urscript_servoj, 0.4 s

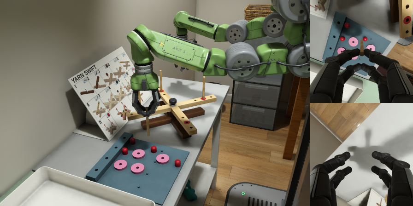R joints 16 8 50 43 44 -126 -107, 557 -332 110, 0 0 -100, -72 70 0, 45, tips 19 -30 147, 18 30 147, -18 30 146, -18 -30 146. L joints 13 -16 88 38 54 -140 63, 499 295 201, 1 1 -100, -92 -38 -1, 5, tips 19 11 146, 18 -10 146, -18 -6 146, -18 5 146. Torso joints 759. Base. Camera 143 1050 703, 34 -80 -49, -93 -36 -5
servoj([0.2767, 0.1483, 0.8695, 0.7432, 0.7746, -2.1959, -1.8753]) # right
rq_move(165) # right
set_thumb([0.019, -0.030, 0.147]) # right
set_index([0.018, 0.030, 0.147]) # right
set_middle([-0.018, 0.030, 0.146]) # right
set_ring([-0.018, -0.030, 0.146]) # right
servoj([0.2280, -0.2775, 1.5307, 0.6601, 0.9347, -2.4410, 1.1046]) # left
rq_move(246) # left
set_thumb([0.019, 0.011, 0.146]) # left
set_index([0.018, -0.010, 0.146]) # left
set_middle([-0.018, -0.006, 0.146]) # left
set_ring([-0.018, 0.005, 0.146]) # left
set_torso([0.759])
set_base([0.000, 0.000, 0.0000])

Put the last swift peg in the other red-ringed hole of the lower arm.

servoj([0.2765, 0.1413, 0.8997, 0.7224, 0.7775, -2.2001, -1.8722]) # right
rq_move(164) # right
set_ring([-0.018, -0.031, 0.146]) # right
servoj([0.0548, -0.6535, 1.6922, 0.9451, 1.0848, -2.6221, 1.2522]) # left
rq_move(255) # left
set_thumb([0.019, 0.001, 0.142]) # left
set_index([0.018, 0.005, 0.140]) # left
set_middle([-0.018, 0.007, 0.139]) # left
set_ring([-0.018, -0.007, 0.139]) # left
set_torso([0.754])
